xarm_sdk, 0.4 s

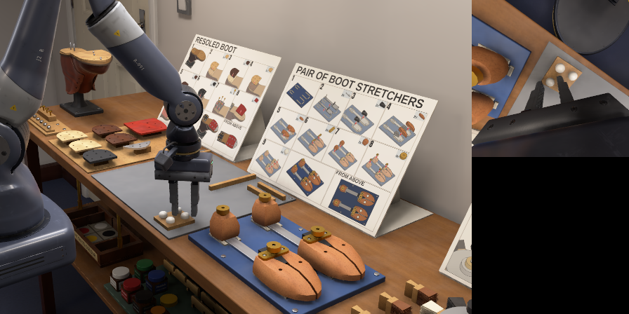R 374 -152 30, 0 0 -100, -72 70 0, 29. Base. Camera -248 -1079 577, 59 72 -36, 78 -63 2
arm.set_servo_cartesian([374.1, -151.8, 29.8, 180.0, 0.1, -134.1])
arm.set_gripper_position(223)
base.move(0.0, 0.0, 0.0)

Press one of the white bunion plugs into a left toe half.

arm.set_servo_cartesian([374.2, -151.6, 24.7, 180.0, 0.1, -134.1])
